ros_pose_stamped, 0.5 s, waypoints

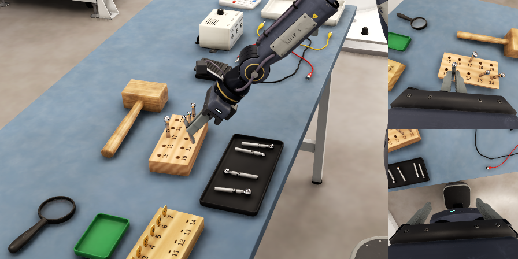R 375 38 291, 0 0 -100, 0 -100 0, 110. L 588 337 109, 60 23 -76, 31 -95 -4, 9. Camera 60 1336 872, 38 -73 -56, -90 -44 -5
right_pose: {position: {x: 0.3750, y: 0.0381, z: 0.2908}, orientation: {x: 1.000, y: 0.000, z: -0.001, w: 0.001}}
right_gripper: {position: 0.1100}
left_pose: {position: {x: 0.5883, y: 0.3365, z: 0.1087}, orientation: {x: -0.928, y: -0.144, z: -0.336, w: 0.071}}
left_gripper: {position: 0.0089}

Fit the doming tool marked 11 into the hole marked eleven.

right_pose: {position: {x: 0.3751, y: 0.0381, z: 0.2907}, orientation: {x: 1.000, y: 0.000, z: -0.001, w: 0.000}}
left_pose: {position: {x: 0.6130, y: 0.3293, z: 0.0906}, orientation: {x: -0.872, y: -0.164, z: -0.452, w: 0.085}}
left_gripper: {position: 0.0000}
